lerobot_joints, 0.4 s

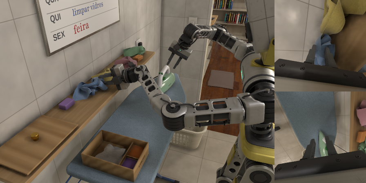R joints 101 52 -80 120 -98 96 -20, 444 -197 1161, 42 -3 -91, 91 -6 42, 30. L joints 79 19 -74 74 12 -59 -21, 720 87 1163, 96 1 -29, -29 -1 -96, 25. Torso joints 484. Base. Camera 236 941 1653, 30 -81 -50, -94 -33 -2
{"right_j1.pos": 101.5, "right_j2.pos": 52.3, "right_j3.pos": -79.8, "right_j4.pos": 119.7, "right_j5.pos": -97.9, "right_j6.pos": 95.5, "right_j7.pos": -20.4, "right_grip.pos": 27, "left_j1.pos": 78.9, "left_j2.pos": 18.9, "left_j3.pos": -74.5, "left_j4.pos": 74.2, "left_j5.pos": 12.3, "left_j6.pos": -58.6, "left_j7.pos": -21.0, "left_grip.pos": 23, "t1.pos": 483.7, "forward.pos": 0.0, "left.pos": 0.0, "turn_left.pos": 0.0}

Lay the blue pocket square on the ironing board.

{"right_j1.pos": 101.5, "right_j2.pos": 52.3, "right_j3.pos": -79.8, "right_j4.pos": 119.7, "right_j5.pos": -97.9, "right_j6.pos": 95.5, "right_j7.pos": -20.4, "right_grip.pos": 27, "left_j1.pos": 79.3, "left_j2.pos": 18.2, "left_j3.pos": -74.3, "left_j4.pos": 72.3, "left_j5.pos": 12.7, "left_j6.pos": -57.5, "left_j7.pos": -21.7, "left_grip.pos": 14, "t1.pos": 483.7, "forward.pos": 0.0, "left.pos": 0.0, "turn_left.pos": 0.0}
